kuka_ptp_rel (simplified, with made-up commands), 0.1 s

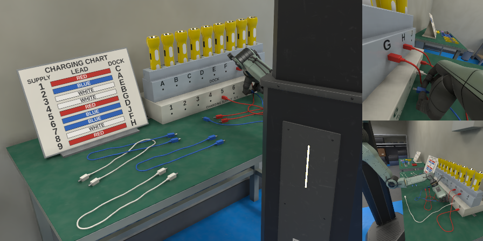R joints -64 21 83 -35 -77 91, 465 536 26, 14 40 -91, 95 -32 0, 0, tips 21 41 128, 25 68 132, 8 54 76, -14 51 67. Torso joints 632. Base. Camera -892 -285 599, 67 62 -40, 66 -75 -7

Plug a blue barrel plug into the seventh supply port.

PTP_REL {A1 -0.30, A2 0.72, A3 -0.81, A4 -0.48, A5 -1.23, A6 0.68}
GRIP(0.0)
SET_thumb({thumb_x -0.3, thumb_y -2.0, thumb_z 1.1})
SET_index({index_x -0.4, index_y 2.1, index_z 1.1})
